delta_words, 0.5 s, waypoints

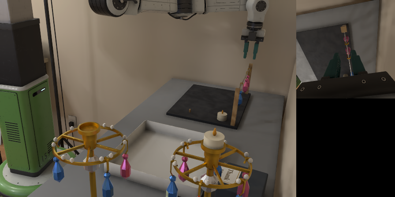R 472 347 1341, 0 100 0, 92 0 -40, 30. Base. Camera 1367, 1 39 92, 100 -1 0

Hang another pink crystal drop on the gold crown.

R right 9 down 47 away 10 cw 1 B500500500
